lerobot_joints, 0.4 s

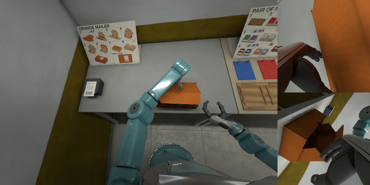R joints -1 52 -30 137 -12 -19 -31, 437 -154 961, 98 0 -20, 1 100 6, 44, tips 15 17 124, 21 77 126, 4 76 125. L joints 75 -1 -60 54 39 -91 -19, 593 66 918, -3 60 -80, -52 68 53, 96, tips 15 14 122, 21 -107 124, 4 -108 125. Torso joints 306. Base. Camera 228 130 1648, 37 16 -91, 5 -99 -15
{"right_j1.pos": -0.8, "right_j2.pos": 51.5, "right_j3.pos": -29.9, "right_j4.pos": 136.5, "right_j5.pos": -12.0, "right_j6.pos": -19.1, "right_j7.pos": -31.2, "right_grip.pos": 46, "right_thumb_x.pos": 14.9, "right_thumb_y.pos": 17.5, "right_thumb_z.pos": 124.2, "right_index_x.pos": 21.1, "right_index_y.pos": 76.6, "right_index_z.pos": 125.5, "right_middle_x.pos": 4.2, "right_middle_y.pos": 76.4, "right_middle_z.pos": 125.1, "left_j1.pos": 75.1, "left_j2.pos": -1.1, "left_j3.pos": -59.5, "left_j4.pos": 54.2, "left_j5.pos": 39.0, "left_j6.pos": -90.8, "left_j7.pos": -19.2, "left_grip.pos": 100, "left_thumb_x.pos": 14.9, "left_thumb_y.pos": 13.8, "left_thumb_z.pos": 122.1, "left_index_x.pos": 21.1, "left_index_y.pos": -106.8, "left_index_z.pos": 123.7, "left_middle_x.pos": 4.1, "left_middle_y.pos": -107.7, "left_middle_z.pos": 124.5, "t1.pos": 305.8, "forward.pos": 0.0, "left.pos": 0.0, "turn_left.pos": 0.0}

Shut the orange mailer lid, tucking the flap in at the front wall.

{"right_j1.pos": 2.2, "right_j2.pos": 55.4, "right_j3.pos": -25.9, "right_j4.pos": 140.7, "right_j5.pos": 1.8, "right_j6.pos": -21.9, "right_j7.pos": -20.1, "right_grip.pos": 46, "right_thumb_x.pos": 15.0, "right_thumb_y.pos": 17.8, "right_thumb_z.pos": 124.2, "right_index_x.pos": 21.1, "right_index_y.pos": 75.9, "right_index_z.pos": 125.5, "right_middle_x.pos": 4.3, "right_middle_y.pos": 76.2, "right_middle_z.pos": 125.1, "left_j1.pos": 74.9, "left_j2.pos": -0.8, "left_j3.pos": -59.5, "left_j4.pos": 54.6, "left_j5.pos": 38.9, "left_j6.pos": -90.7, "left_j7.pos": -18.8, "left_grip.pos": 100, "left_thumb_x.pos": 18.6, "left_thumb_y.pos": 11.0, "left_thumb_z.pos": 123.0, "left_index_x.pos": 21.1, "left_index_y.pos": -107.0, "left_index_z.pos": 123.6, "left_middle_x.pos": 4.1, "left_middle_y.pos": -108.1, "left_middle_z.pos": 124.4, "t1.pos": 305.6, "forward.pos": 0.1, "left.pos": -0.1, "turn_left.pos": 0.0}
